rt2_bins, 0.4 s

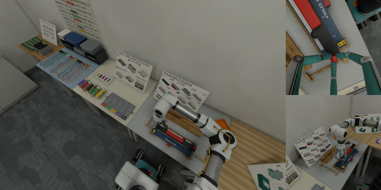R 405 102 133, 1 0 -100, -49 87 0, 13, tips 0 -11 200, 12 7 201, -11 8 200. Base. Camera 93 33 1043, 45 29 -85, 54 -84 0

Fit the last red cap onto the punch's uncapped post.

0 128 128 127 128 128 128 254 128 128 128 128 128 128 128 128 128 128 128 128
